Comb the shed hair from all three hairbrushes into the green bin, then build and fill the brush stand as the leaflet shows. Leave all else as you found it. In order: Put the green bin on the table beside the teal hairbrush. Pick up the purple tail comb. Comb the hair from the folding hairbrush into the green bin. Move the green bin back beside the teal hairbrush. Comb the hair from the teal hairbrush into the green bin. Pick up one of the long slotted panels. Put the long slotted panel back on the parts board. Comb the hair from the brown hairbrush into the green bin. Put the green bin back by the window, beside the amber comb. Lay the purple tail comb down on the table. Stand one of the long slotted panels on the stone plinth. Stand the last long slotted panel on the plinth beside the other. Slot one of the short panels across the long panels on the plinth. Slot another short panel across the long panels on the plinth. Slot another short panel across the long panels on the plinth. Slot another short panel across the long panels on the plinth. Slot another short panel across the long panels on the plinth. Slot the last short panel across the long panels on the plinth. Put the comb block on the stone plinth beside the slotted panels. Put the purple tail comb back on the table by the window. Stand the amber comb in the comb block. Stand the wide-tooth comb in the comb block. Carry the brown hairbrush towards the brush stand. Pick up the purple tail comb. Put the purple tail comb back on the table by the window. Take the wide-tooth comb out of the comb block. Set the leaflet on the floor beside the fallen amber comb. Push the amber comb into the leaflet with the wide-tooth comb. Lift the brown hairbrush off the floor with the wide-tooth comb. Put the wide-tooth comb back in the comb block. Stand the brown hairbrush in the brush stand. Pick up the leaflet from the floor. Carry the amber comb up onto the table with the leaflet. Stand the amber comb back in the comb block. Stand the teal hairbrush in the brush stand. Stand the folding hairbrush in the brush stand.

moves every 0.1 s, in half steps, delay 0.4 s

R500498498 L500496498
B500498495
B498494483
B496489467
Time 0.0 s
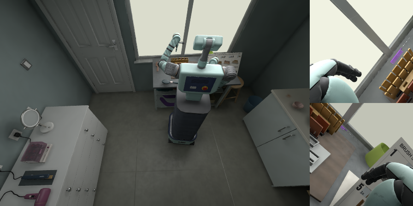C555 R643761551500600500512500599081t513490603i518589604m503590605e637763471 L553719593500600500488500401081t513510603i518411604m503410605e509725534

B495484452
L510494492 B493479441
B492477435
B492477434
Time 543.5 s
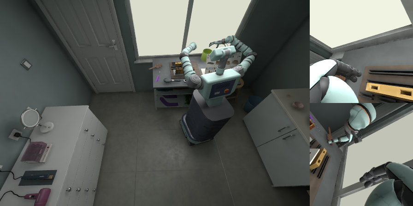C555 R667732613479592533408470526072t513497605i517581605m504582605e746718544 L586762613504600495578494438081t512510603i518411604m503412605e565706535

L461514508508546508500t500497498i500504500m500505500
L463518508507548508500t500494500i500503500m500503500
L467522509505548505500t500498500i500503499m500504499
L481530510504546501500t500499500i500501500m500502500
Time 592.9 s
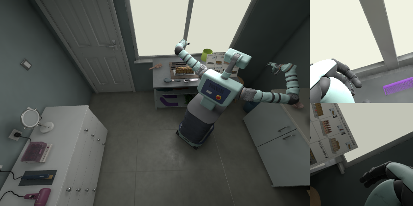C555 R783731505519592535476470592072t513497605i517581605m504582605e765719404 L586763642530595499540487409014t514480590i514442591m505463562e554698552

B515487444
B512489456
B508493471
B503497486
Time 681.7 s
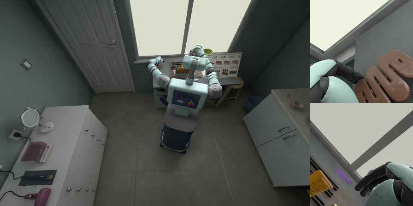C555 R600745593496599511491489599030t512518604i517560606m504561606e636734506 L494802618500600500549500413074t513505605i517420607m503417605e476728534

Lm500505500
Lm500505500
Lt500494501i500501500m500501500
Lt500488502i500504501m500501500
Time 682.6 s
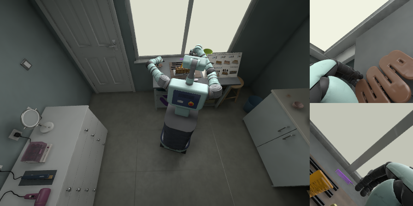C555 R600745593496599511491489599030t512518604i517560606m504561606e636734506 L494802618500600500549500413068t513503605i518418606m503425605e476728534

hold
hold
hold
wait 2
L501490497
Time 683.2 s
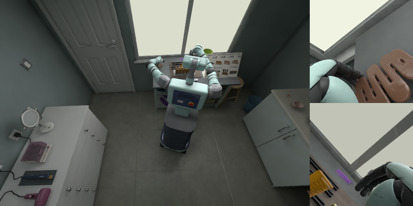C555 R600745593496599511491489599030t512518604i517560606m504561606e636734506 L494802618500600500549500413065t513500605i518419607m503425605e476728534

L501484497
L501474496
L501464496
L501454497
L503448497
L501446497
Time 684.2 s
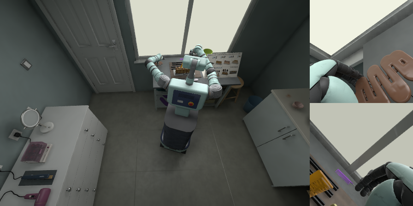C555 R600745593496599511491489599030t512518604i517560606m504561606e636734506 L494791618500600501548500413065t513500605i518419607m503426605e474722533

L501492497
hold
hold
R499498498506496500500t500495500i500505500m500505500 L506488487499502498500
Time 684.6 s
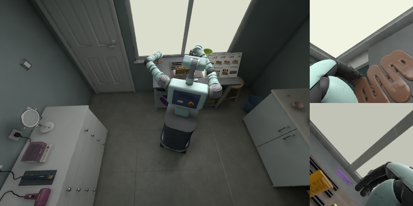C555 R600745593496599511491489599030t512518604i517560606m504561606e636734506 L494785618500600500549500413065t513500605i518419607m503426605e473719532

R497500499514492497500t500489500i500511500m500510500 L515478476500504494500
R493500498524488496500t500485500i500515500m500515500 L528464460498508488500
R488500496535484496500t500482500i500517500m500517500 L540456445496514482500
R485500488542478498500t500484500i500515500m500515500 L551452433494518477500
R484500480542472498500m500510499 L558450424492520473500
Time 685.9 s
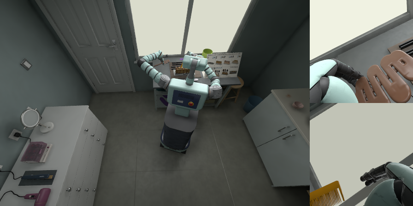C555 R592745587485578561458439567080t512493604i518585605m504586605e652756494 L517766590533594488521481404065t513500605i518419607m503426605e457708518

R484498461541464502500 L562454423491522469500
R485498463541466502500 L560456425492522471500
R487498462540466500500 L551462440491518476500
R487498462540464500500e512438517 L539470454493514481500
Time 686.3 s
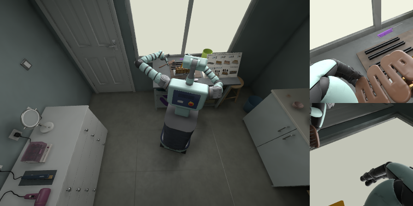C555 R588744578467556576444424533080t512493604i518585605m504586605e661760486 L531756573550584476500473404065t513500605i518419607m503426605e452705512

R485498463540464500500 L523480470496508489500
R483496464540464500500 L514490485497504492500
R483496464540464500500 L506494494499502496500
R483496464540464499500
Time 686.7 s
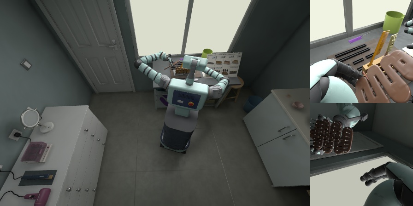C555 R583743570447532579441419493080t512493604i518585605m504586605e671747486 L543747558560571464480469407065t513500605i518419607m503426605e451704509

R481496464542464498500
R482496466542466500500
R484492467542472500500
R486488467544480499500
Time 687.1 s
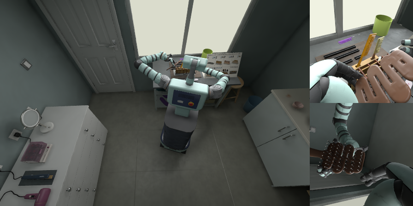C555 R579743562427508568449427454080t512493604i518585605m504586605e669742489 L547744554563567460475469408065t513500605i518419607m503426605e451704509

R489484468545488501500
R492482473541494502500 L501496496
R497484480530498502500
R499488485520498501500
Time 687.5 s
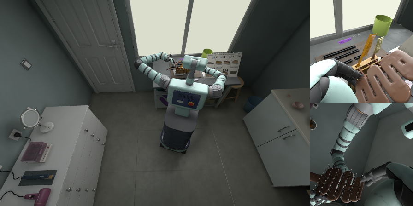C555 R574742554413490548463447423080t512493604i518585605m504586605e662742494 L547744554563566460474469409065t513500605i518419607m503426605e451704509

R499494492511500500500
R501496496
hold
hold
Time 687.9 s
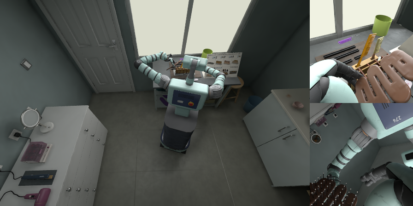C555 R572739549411477538468472409080t512493604i518585605m504586605e661742495 L547744554563566460474469409065t513500605i518419607m503426605e451704509

R494494500 Lt501490501
R484492503499498503500
R473488508e470494517
R466486512499500503500
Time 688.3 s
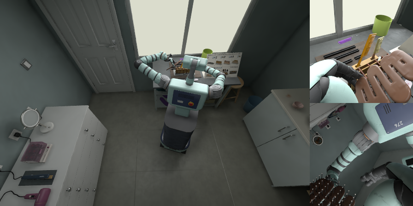C555 R572738548411475537468476408080t512493604i518585605m504586605e661741495 L547744554563566460474469409065t513500605i518419607m503426605e451704509

R464486513
R466486512
R470486511
R473488508
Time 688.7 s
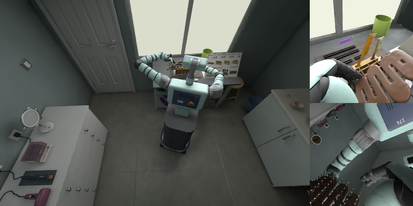C555 R567737550411474536470475408080t512493604i518585605m504586605e657741497 L547744554563566460474469408065t513500605i518419607m503426605e451704509

R482490504
R490494501
R496496499
hold
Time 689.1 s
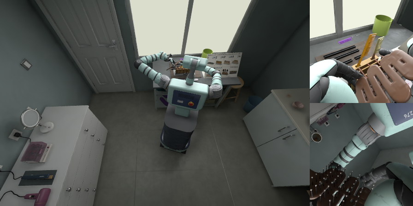C555 R560735553411473537470475408080t512493604i518585605m504586605e650740500 L547744554563566460474469409065t513500605i518419607m503426605e451704509

hold
Rt500503500i501501500m500497500
Rt500505500m500495500
Rt500505500m500495500
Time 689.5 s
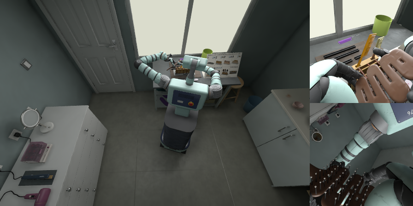C555 R558734554411473537470475408080t512493604i517586605m504586605e647740502 L547744554563566460474469409065t513500605i518419607m503426605e451704509

Rt500505500m500495500
Rt500505500m500495500
Rt500505500m500495500
Rt500505500m500495500
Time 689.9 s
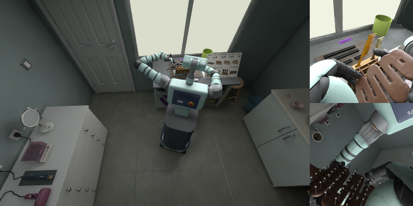C555 R558734554411474537470475408075t513497605i518587605m504582605e647740502 L547744554563566460474469409065t513500605i518419607m503426605e451704509

Rt500505500m500495500
Rt500505500m500495500
Rt500499500m500495500
Rt500499500m500495500
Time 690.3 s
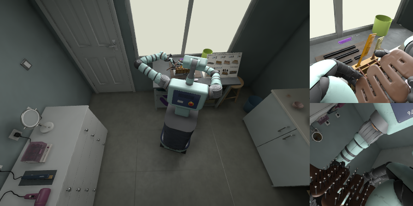C555 R558734554411474537470475408067t513503605i518587605m504577605e647740502 L547744554563566460474469409065t513500605i518419607m503426605e451704509

Rm500495500
Rm500495500
Rm499500500
Rt500506500i500497501m499500500
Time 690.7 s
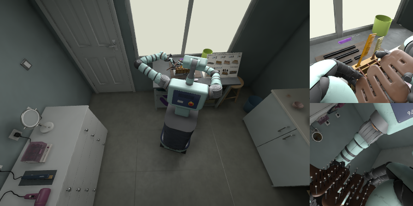C555 R558734554411474537470475408061t513505604i518587605m504571605e647740502 L547744554563566460474469409065t513500605i518419607m503426605e451704509

Rt501512500i500493502m500499500
Rt501515499i499491502m501496499
Rm501495499
Rt501513499i500491502m500494499
Rm500494499
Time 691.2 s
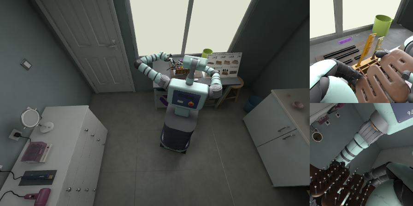C555 R558734554411474537470475408060t513504604i518587605m503568605e647740502 L547744554563566460474469409065t513500605i518419607m503426605e451704509

hold
hold
Lt500495500i499502500m500503500
Lt501500500i500501500m500501500
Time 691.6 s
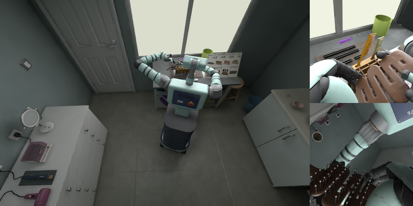C555 R558734554411473537470475408054t512508604i517583606m504566605e647740502 L547744554563566460474469409065t513500605i518419607m503426605e451704509

Lt500501500i500499500m500499500
Lt500501501i500498500m500498500
Lt500502501i500498500m500497500
Lt500502500m500497500
Lt500505499i500497499m501488500
Lt500506499i500495499m501486500
Rt500513499i501494501m499496500 Lt500505499i500494499m500490500
Lt500503499m500497500
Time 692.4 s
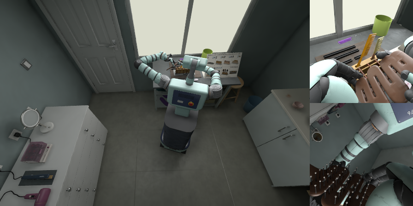C555 R558734554411474537470475408054t512508604i517583606m504566604e647740502 L547744554563566460474469409070t512503605i518417606m503423605e451704509

hold
hold
Lt500501500i500498500
hold
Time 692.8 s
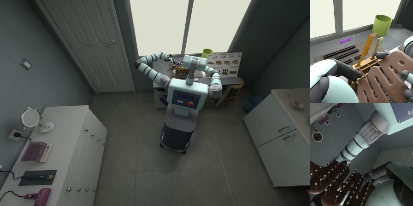C555 R558734554411474537470475408054t513508604i517582606m504567605e647740502 L547744554563566460474469409081t512509604i518413605m503410605e451704509

hold
hold
hold
hold
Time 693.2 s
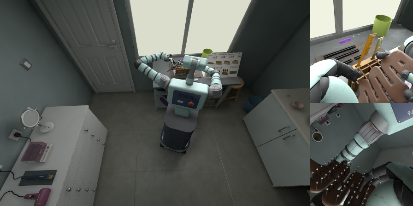C555 R558734554411474537470475408053t513509604i517582606m504567605e647740502 L547744554563566460474469409081t512510603i518412605m503410606e451704509

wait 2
L499496498
L496492501
L491484505
L482474509
L473466514
L470462517
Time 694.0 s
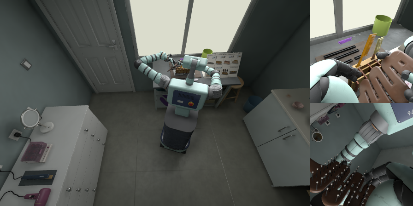C555 R558734554411474537470475408053t513509604i517582606m504567605e647740502 L546744554563566460474469409081t512510603i518411604m503410606e451704509

L472466516
Rt499512499i502496501m500494499 L479474512
L489482506
L496490499
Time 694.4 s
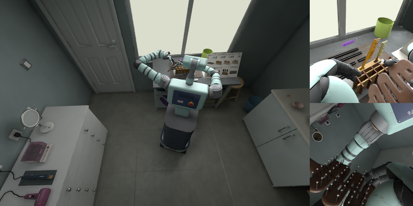C555 R558734554411474537470475408053t513509604i517582606m504567605e647740502 L542739557563566460474469408081t512510603i518411604m503410606e450703506

hold
hold
hold
R499498490498506501500
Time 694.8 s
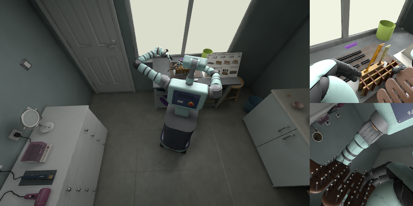C555 R558734554411474537470475408053t512509604i518583606m504567605e647740502 L537734560563566460474469409081t512510603i518411604m503410606e449702505

R497498480496514499500
R495500468492526496500t501511499i500495501
R491504457489536493500 L503496497
R489504446487544494500
R488506443487548492500t501509500i500493500m500494500
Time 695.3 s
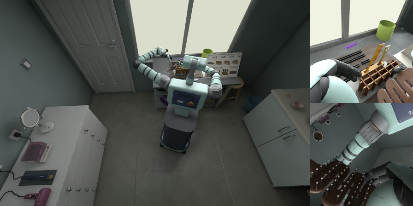C555 R557734554412474539468474409053t512509604i518583606m504567605e648740501 L537734560563566460474469409081t512510603i518411604m503410606e449702505

R487504445486548490500i500492500m500495500
R488500453484546491500t501508499i499492499m500496500
R496490476477542489500t501509498i499493499m500496499
R503476501470538487500t501509497i499494499m500495499e468532499
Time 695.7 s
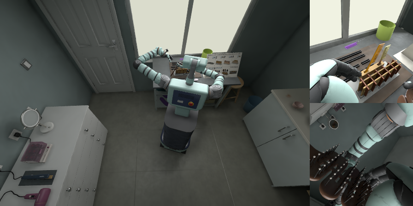C555 R555736546424481562445469423042t512517604i518579607m504562604e660747493 L537734560563566460474469409081t512510603i518411604m503410606e449702505

R510464528465532485500t500509498i500494500m500495500e474484528
R517456549462528484500i500493500m500496500e488436549
R522458567466526482500t500506499i500494499m500496500
R524462579475522477500t500505499i500494499m500495499
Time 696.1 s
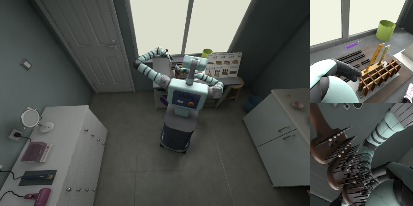C555 R554736538449496586420466451030t513522603i518572606m504557604e660762485 L537734560563566460474469409081t512510603i518411604m503410606e449702505

R524472585484520474500t499492503i500498500m500501501
R518482555494512483500t499494503i500496500m500498501
R509492518t500496503i500496501m500498502
Rt500501501i500496500
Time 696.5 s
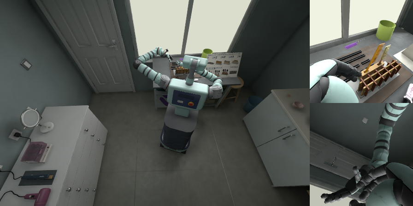C555 R557730549470525592408468479015t513531602i518565605m504551604e656752493 L537734560563566460474469409081t512510603i518411604m503410606e449702505

Rt500504500i500495500m500496500
Rt500505500i500494500m500495500
Rt500505500m500495500
Rt500504500i500495500
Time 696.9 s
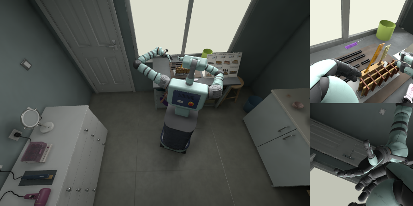C555 R561727561482535592403478489016t512526604i518560605m504549605e656737498 L537734560563566460474469409081t512510603i518411604m503410606e449702505

Rt500504500i500494500
Rt500505500i500494500
Ri500494500
Ri500494500
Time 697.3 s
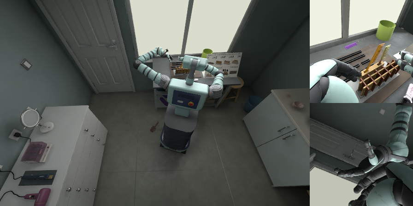C555 R561727561482535592403478489007t513530604i518555605m504544606e656737499 L537734560563566460474469408081t512510603i518411604m503410606e449702505

Ri500494500
Rt500506498i500496498m500498499
Rt501509497i499495497m500497498 B504495509
Rt500505499i500499499m500498499 B511485525
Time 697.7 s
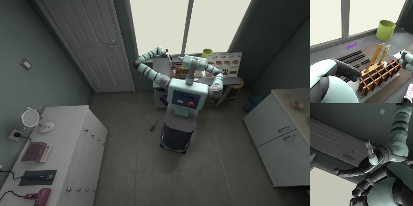C555 R561727561482535592403478489000t513535605i518548606m504542606e656737499 L537734560563566460474469408081t512510603i518411604m503410606e449702505

Rt501505498i500498499 B520474541
B526467553
B530463561
Rt500504499 B530462562
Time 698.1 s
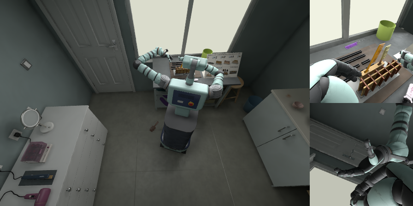C555 R560727561481535592403479488000t513537604i518544605m504542605e656737500 L536734559564566460475469408081t512510603i518411604m503410606e449702504

B527465557
B522472546
B514482530
hold
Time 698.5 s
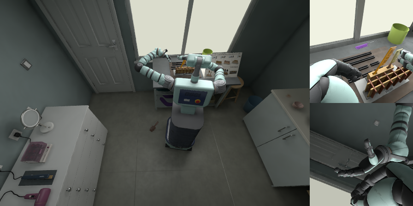C555 R557727567467535588406478474000t513537604i518545605m503542605e660737520 L534734561568567470490469406081t512510603i518411604m503410606e455702494

hold
hold
hold
hold
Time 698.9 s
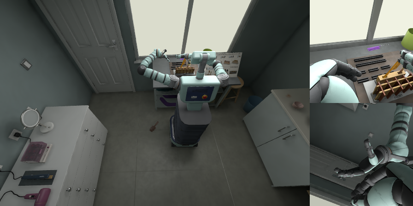C555 R552727571455535582411478461000t513537605i518545605m503542605e660737539 L530734562572567480503469405081t512510603i518411604m503410606e461702483

hold
hold
hold
hold
